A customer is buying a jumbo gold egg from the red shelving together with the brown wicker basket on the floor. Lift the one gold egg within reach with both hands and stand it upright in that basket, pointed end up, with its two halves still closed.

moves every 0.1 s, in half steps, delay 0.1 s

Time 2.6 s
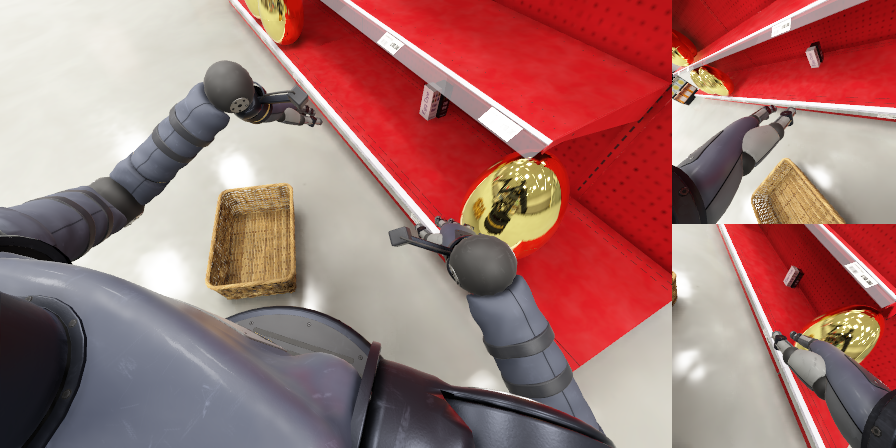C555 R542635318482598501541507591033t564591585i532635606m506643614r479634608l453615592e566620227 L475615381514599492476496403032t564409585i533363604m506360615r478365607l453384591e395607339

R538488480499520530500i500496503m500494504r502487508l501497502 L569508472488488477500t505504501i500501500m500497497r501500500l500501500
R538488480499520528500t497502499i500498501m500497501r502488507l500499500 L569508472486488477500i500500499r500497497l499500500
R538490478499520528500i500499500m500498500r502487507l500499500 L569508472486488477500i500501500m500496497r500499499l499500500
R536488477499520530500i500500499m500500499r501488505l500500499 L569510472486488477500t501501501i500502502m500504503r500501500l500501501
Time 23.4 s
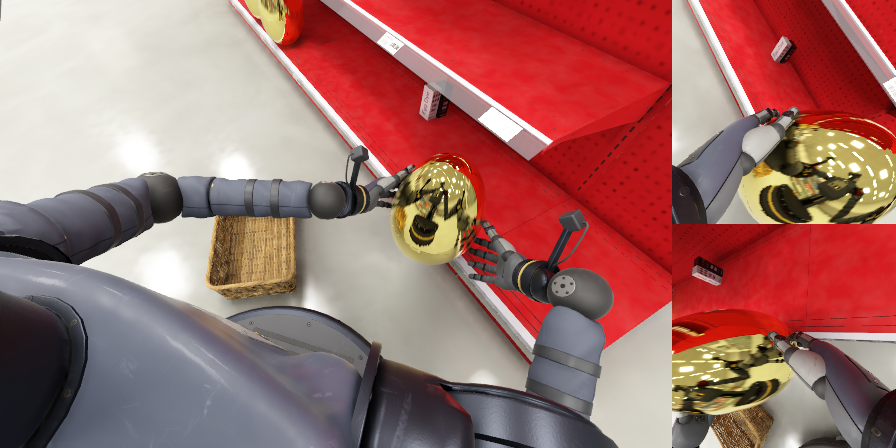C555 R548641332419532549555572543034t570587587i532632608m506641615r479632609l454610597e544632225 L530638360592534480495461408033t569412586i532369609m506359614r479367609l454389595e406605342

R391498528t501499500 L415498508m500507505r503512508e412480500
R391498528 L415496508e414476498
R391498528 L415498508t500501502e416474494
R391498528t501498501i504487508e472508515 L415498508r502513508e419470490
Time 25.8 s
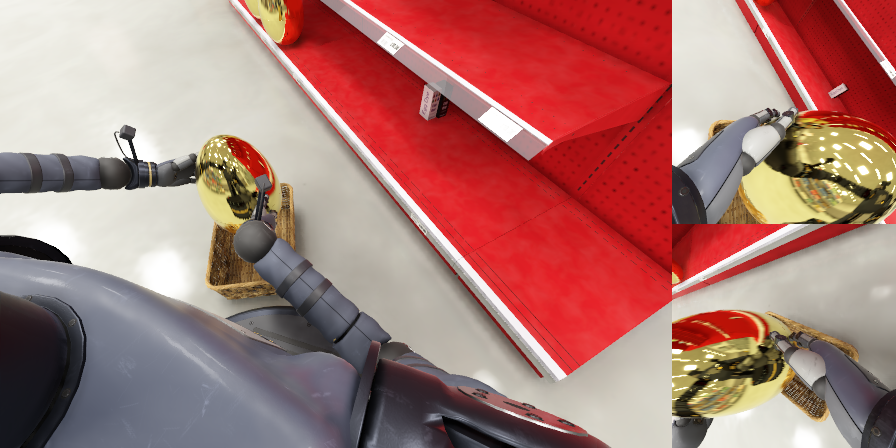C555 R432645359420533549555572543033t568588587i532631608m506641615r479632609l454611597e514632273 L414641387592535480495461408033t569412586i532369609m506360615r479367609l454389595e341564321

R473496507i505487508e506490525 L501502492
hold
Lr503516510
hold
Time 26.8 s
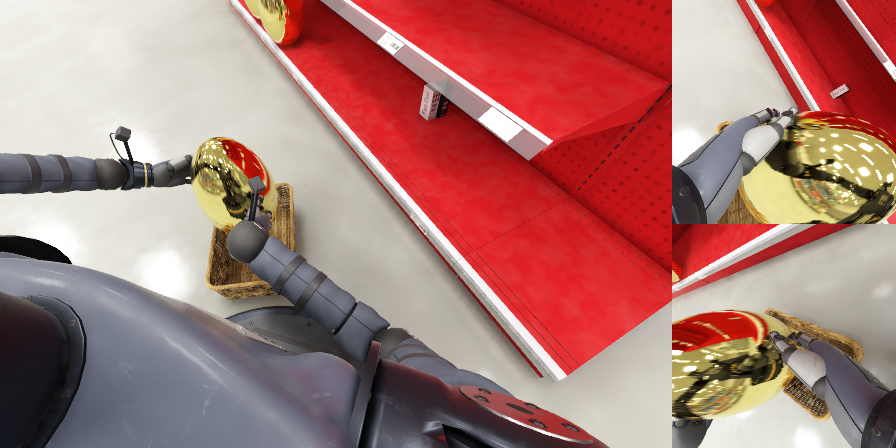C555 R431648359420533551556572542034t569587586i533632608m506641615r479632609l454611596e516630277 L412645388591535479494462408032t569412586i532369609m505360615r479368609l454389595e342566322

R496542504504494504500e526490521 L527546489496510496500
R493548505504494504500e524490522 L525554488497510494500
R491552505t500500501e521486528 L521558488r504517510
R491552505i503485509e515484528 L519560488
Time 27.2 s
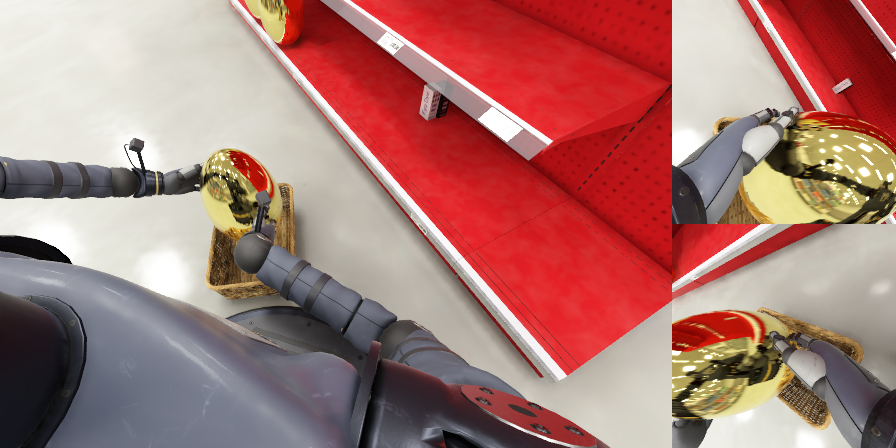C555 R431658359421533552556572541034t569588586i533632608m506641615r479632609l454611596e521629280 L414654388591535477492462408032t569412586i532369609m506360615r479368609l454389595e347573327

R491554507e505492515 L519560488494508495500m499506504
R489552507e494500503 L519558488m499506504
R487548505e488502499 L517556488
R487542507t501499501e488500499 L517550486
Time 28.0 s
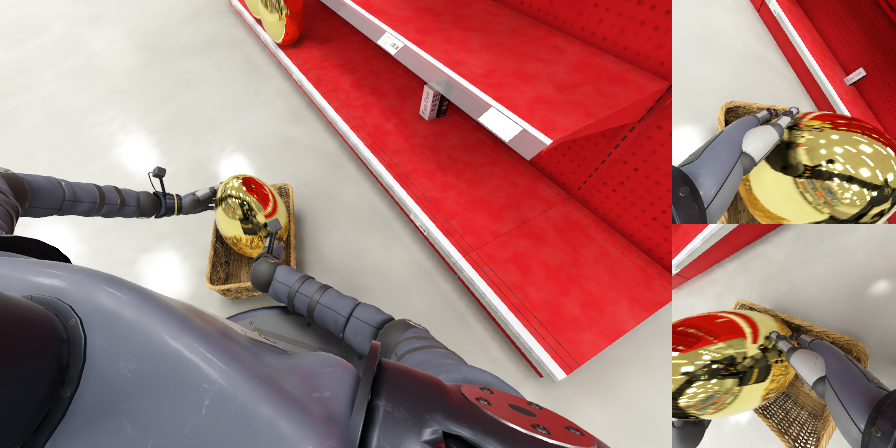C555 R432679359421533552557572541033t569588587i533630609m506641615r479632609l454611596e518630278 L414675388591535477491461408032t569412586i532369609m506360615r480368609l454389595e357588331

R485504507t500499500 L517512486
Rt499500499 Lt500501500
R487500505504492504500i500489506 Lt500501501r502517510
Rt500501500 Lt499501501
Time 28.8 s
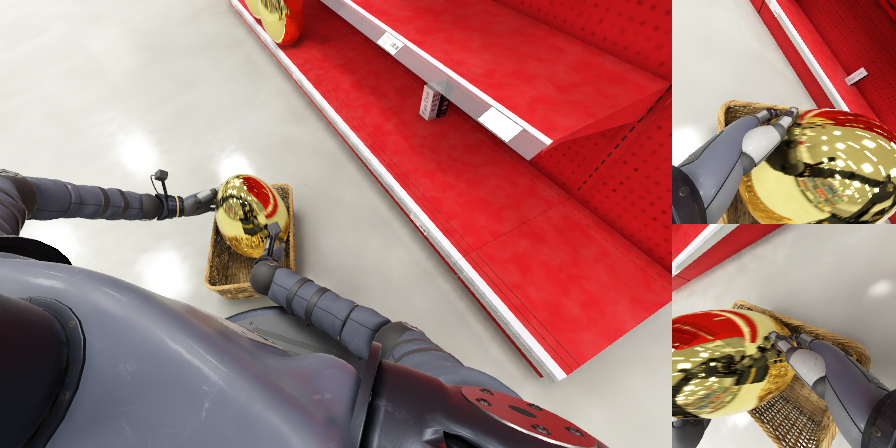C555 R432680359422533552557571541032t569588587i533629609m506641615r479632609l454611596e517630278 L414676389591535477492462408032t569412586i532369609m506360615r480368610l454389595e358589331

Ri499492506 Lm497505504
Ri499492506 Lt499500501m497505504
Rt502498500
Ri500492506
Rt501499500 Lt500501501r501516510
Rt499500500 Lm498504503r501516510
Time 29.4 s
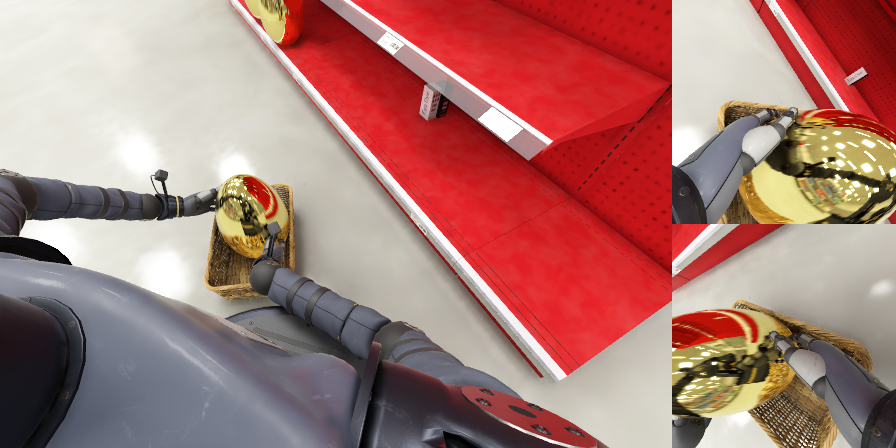C555 R432680359421533552557571542034t570587586i531631609m506641615r479632609l454611596e517630278 L414676389591535477491462408032t568412586i532369609m505360616r479369610l454389595e358589331

Ri501491505
Lr501515509
Lm498504502
Ri502492506 L517506486
hold
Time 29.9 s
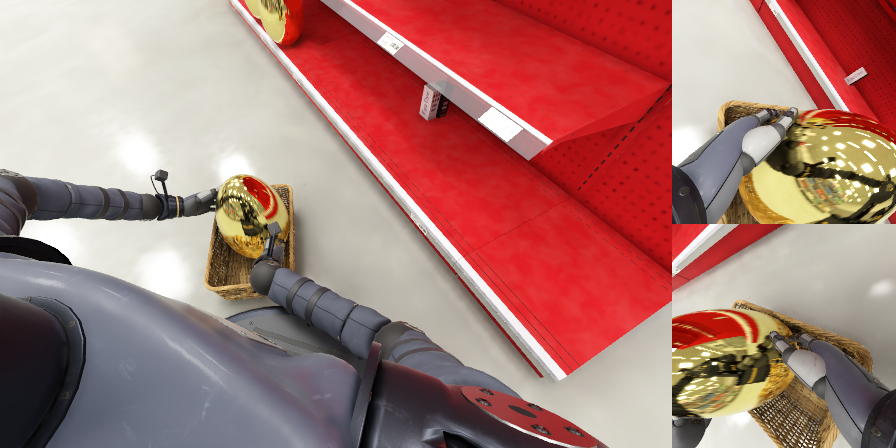C555 R432680359421533552557571542033t569588586i531631608m506641615r479632609l454611596e517630278 L414676389591535477491462408032t568412586i532369609m505361615r479369610l454389595e358589331

Lt501501501
Ri502491506
Lm498503502
Ri502490506 Lt501501501r500514508
hold
Rt499500501i503491506
hold
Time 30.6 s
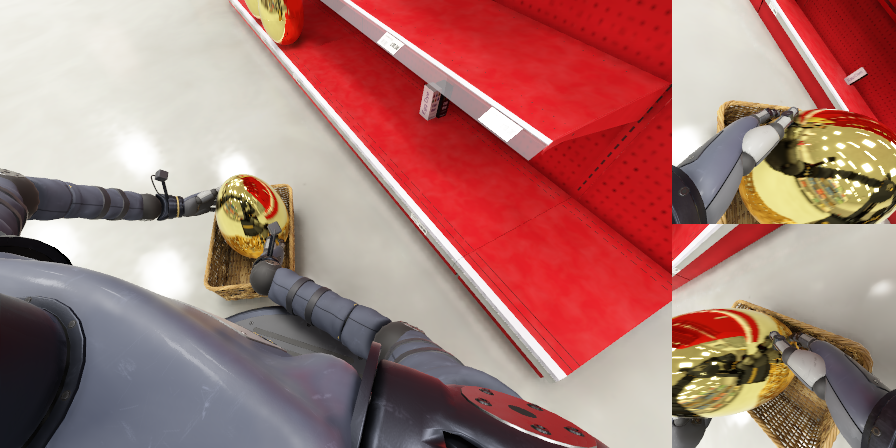C555 R432680359421533552557571542033t568588586i532631608m506641615r479632609l454611596e517630278 L414676389591535477491462408032t569412587i532369609m505360615r479369610l454389595e358589331

Lm499503502
Lt501502502
Rt500499501i502490506 Lr500513508
Lt502502502m499502502
Lt501502501
Lt502503501
hold
Rt500500501 L515506487t501503502
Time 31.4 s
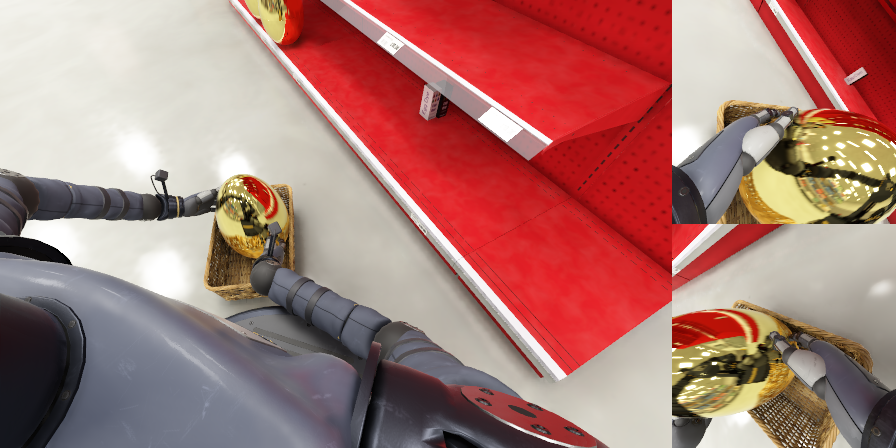C555 R432680359421533552557571542033t568588587i532631608m506641615r479632609l454611596e517630278 L414676388591535477491462408032t569412586i532369609m505360615r479369610l454389595e358589331

R492496503 L513504489
R496496500t501499501 L511504495
R500494498i502491506 L506502501
R505494494t500500499e513504489 L503500506m500502501r501511507
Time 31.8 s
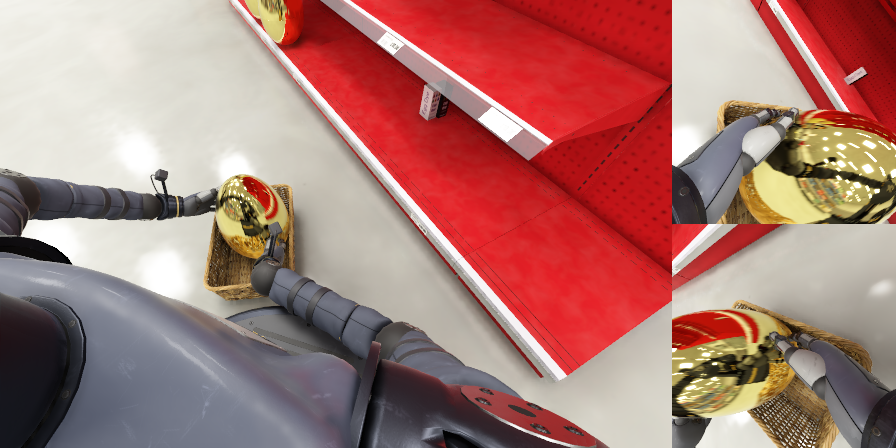C555 R432680359421532551556571542033t569587588i532629610m506641615r479632609l454611596e518630278 L414676389591534476490461408033t569414588i532369609m505362616r479371611l454389595e359589332

R509492493i502493505e514508483 L499496510t501500500m501500500
R513484489i502496503e516510477 L495488514t500498499m501498498r501507505
R517476488e517510471 L492476515r501504503
R519466486i501500500e514512463 L489464515r501500500
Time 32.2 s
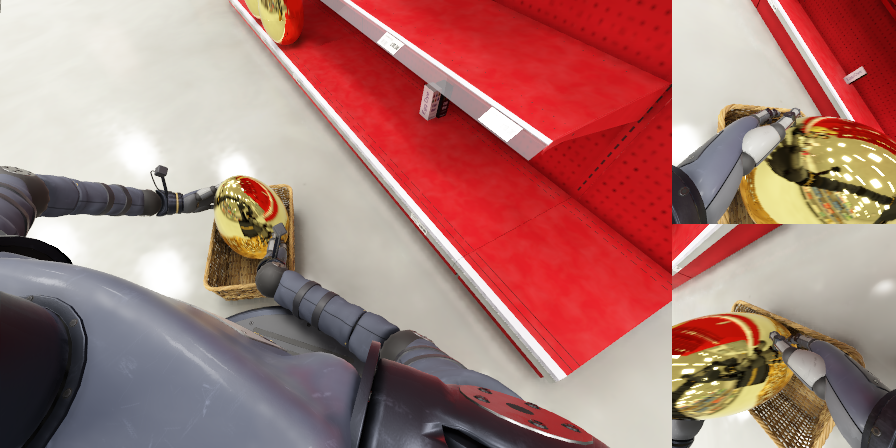C555 R435677356419531550554572544030t568588587i534624614m506641615r479632609l454611596e521632272 L413674392591532474488460409033t570413587i532369609m505361615r479379617l454389595e360589333

R522454484i500504497e510514457 L485454513r500493495
R522444482i498507495e516512463 L481444512r500491493
R524442480e526506476 L479438512r500492494
R531440475e538502484 L469438511
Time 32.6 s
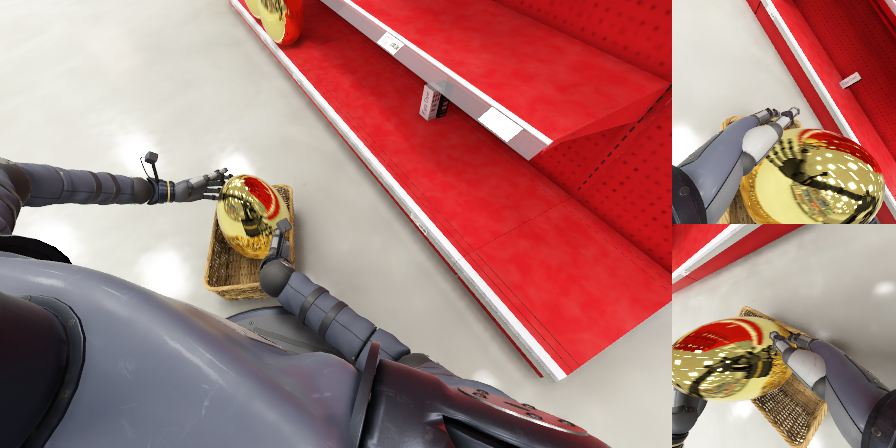C555 R439667353419531550554572544032t568588587i533628610m506641615r479632609l454611596e525634265 L409664395591532473488460409033t569412587i532369609m505360615r479371612l454389595e355580333

R541436470e546498480 L457436510r500498499
R548436464e552496479 L449434509
R550436463e547498472 L449434511
R543448470e526502462 L457448510
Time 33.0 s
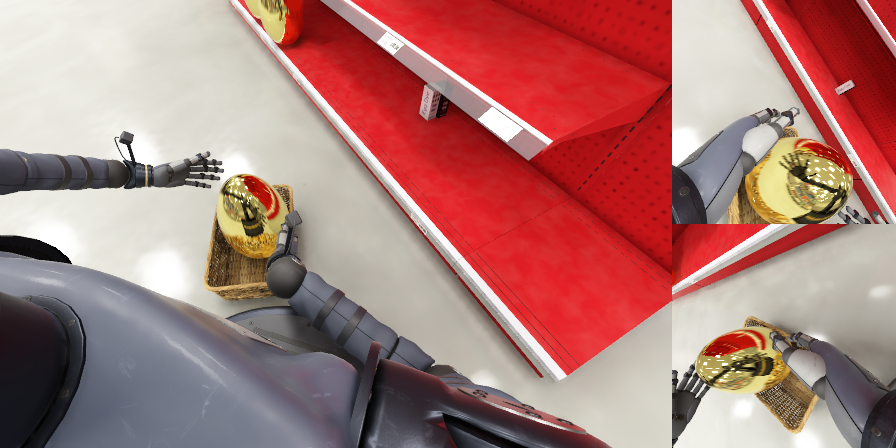C555 R450651345419531550554572544033t568587587i532630609m506641615r479632609l454611596e535634260 L398648397591533474488460409033t569412587i532369609m505360615r479368610l454389595e349571329

R528464479e511504467 L469464505
R515480489 L484480502
R506492497 L492492501
hold
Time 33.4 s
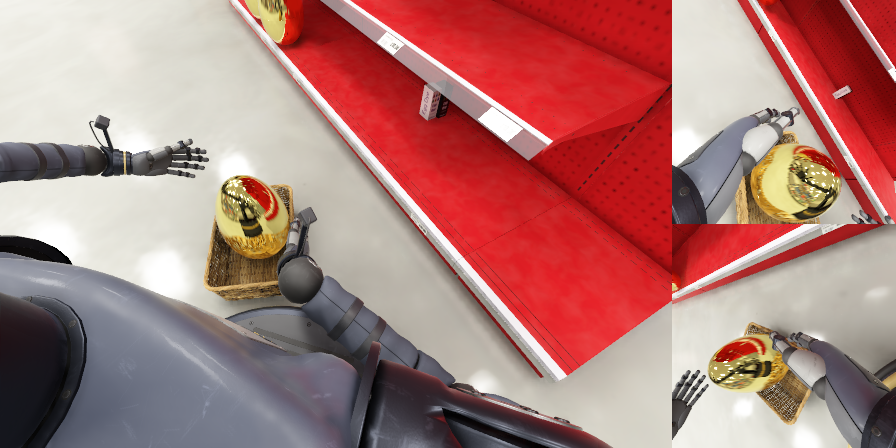C555 R454646342419531550554572544033t568587587i532630609m506641615r479632609l454611596e537634256 L394643398591532473488460409033t569412587i532369609m505360615r479368610l454389595e347568328

hold
hold
hold
hold
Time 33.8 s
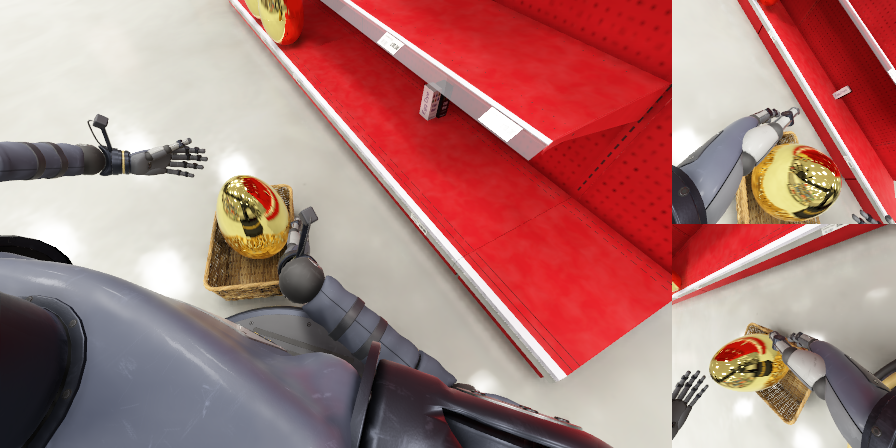C555 R454646342419531550554572544033t568587587i532630609m506641615r479632609l454611596e537634256 L394643398591532473488460409033t569412587i532369609m505360615r479368610l454389595e347568328

hold
hold
hold
hold
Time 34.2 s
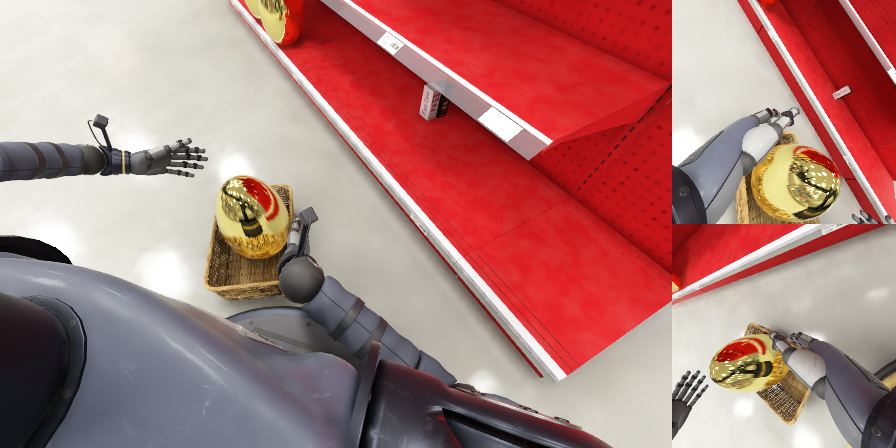C555 R454646342419531550554572544033t568587587i532630609m506641615r479632609l454611596e537634256 L394643398591532473488460409033t569412587i532369609m505360615r479368610l454389595e347568328

hold
hold
hold
hold
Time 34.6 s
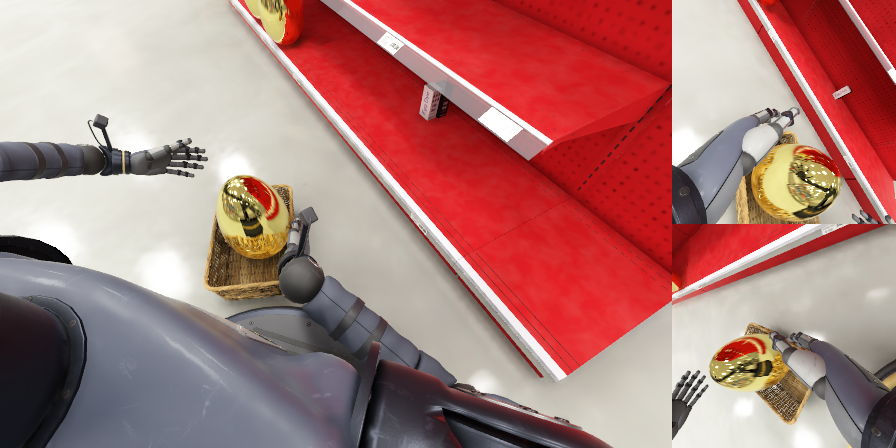C555 R454646342419531550554572544033t568587587i532630609m506641615r479632609l454611596e537634256 L394643398591532473488460409033t569412587i532369609m505360615r479368610l454389595e347568328

hold
hold
hold
hold
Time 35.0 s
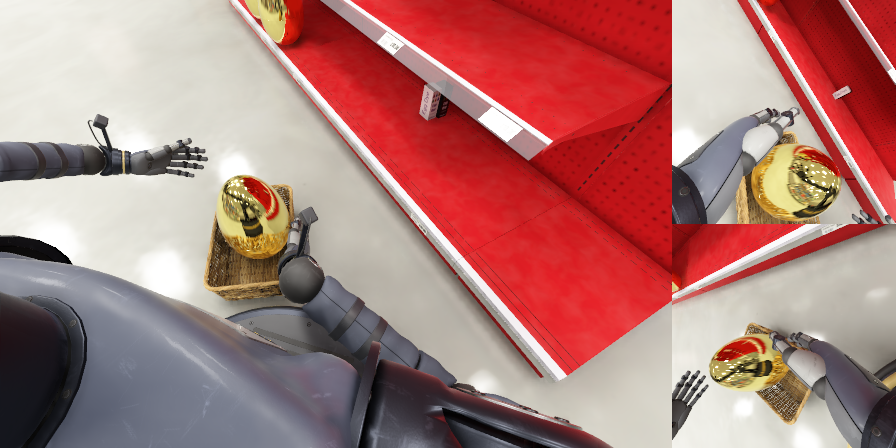C555 R454646342419531550554572544033t568587587i532630609m506641615r479632609l454611596e537634256 L394643398591532473488460409033t569412587i532369609m505360615r479368610l454389595e347568328

hold
hold
hold
hold
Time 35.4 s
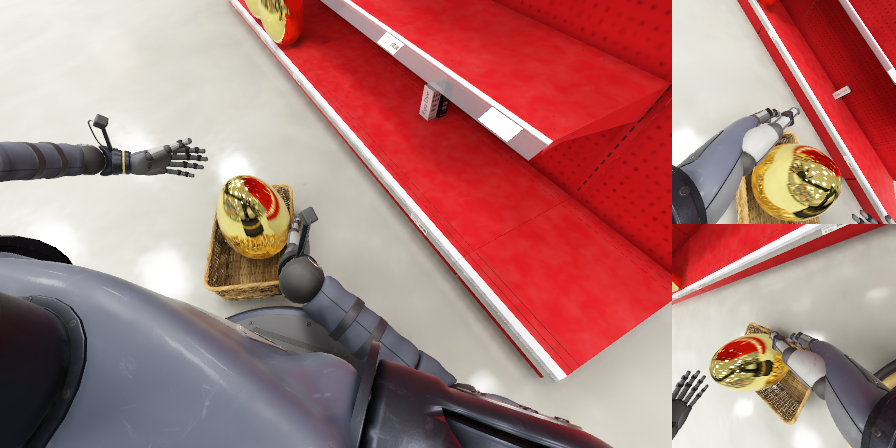C555 R454646342419531550554572544033t568587587i532630609m506641615r479632609l454611596e537634256 L394643398591532473488460409033t569412587i532369609m505360615r479368610l454389595e347568328

hold
hold
hold
hold
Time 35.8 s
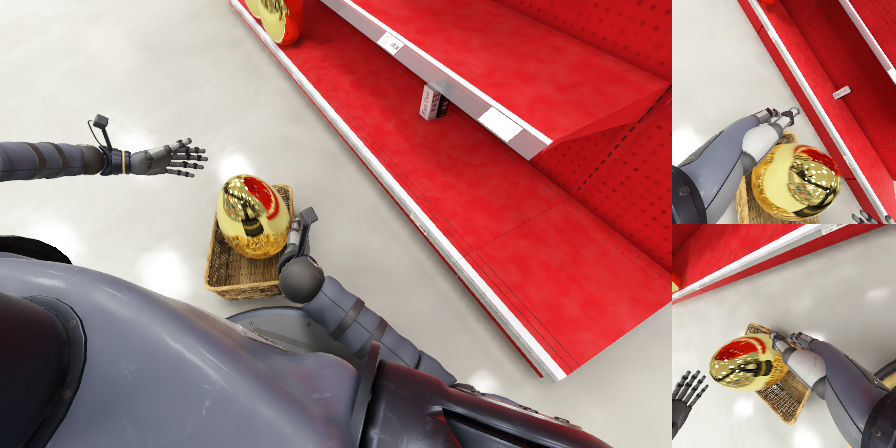C555 R454646342419531550554572544033t568587587i532630609m506641615r479632609l454611596e537634256 L394643398591532473488460409033t569412587i532369609m505360615r479368610l454389595e347568328

hold
hold
hold
hold
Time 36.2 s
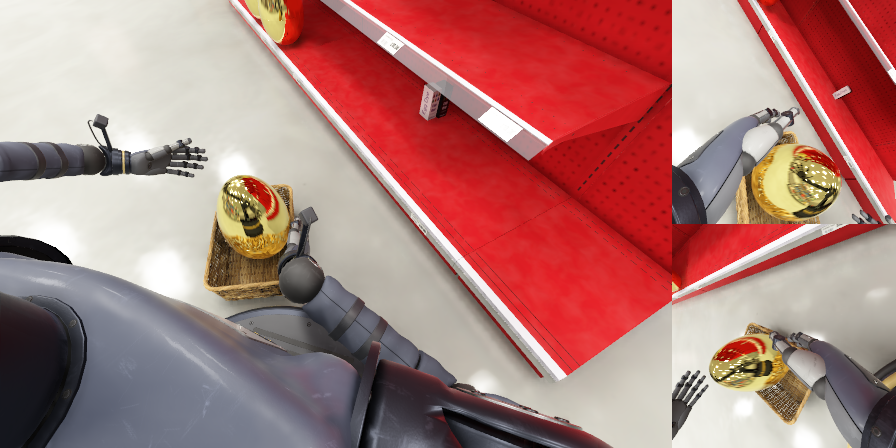C555 R454646342419531550554572544033t568587587i532630609m506641615r479632609l454611596e537634256 L394643398591532473488460409033t569412587i532369609m505360615r479368610l454389595e347568328

hold
hold
hold
hold
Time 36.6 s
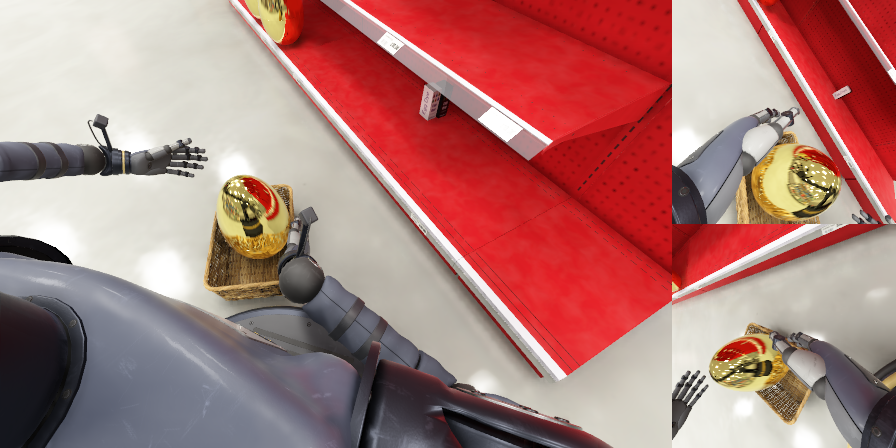C555 R454646342419531550554572544033t568587587i532630609m506641615r479632609l454611596e537634256 L394643398591532473488460409033t569412587i532369609m505360615r479368610l454389595e347568328

hold
hold
hold
hold
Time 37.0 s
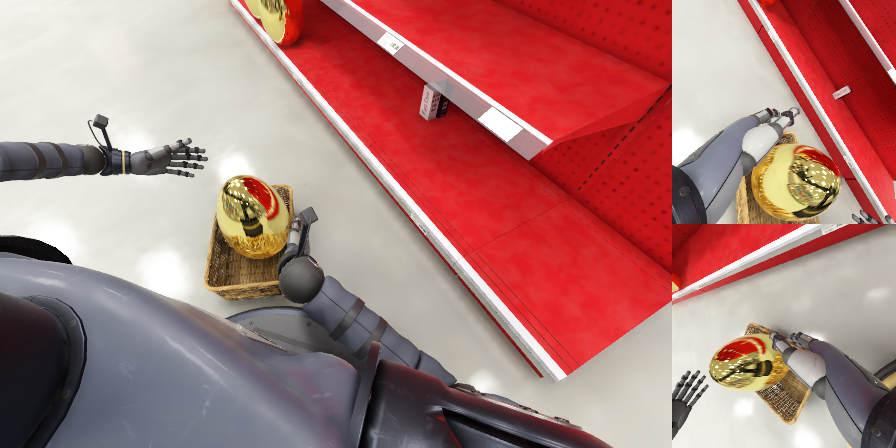C555 R454646342419531550554572544033t568587587i532630609m506641615r479632609l454611596e537634256 L394643398591532473488460409033t569412587i532369609m505360615r479368610l454389595e347568328

done
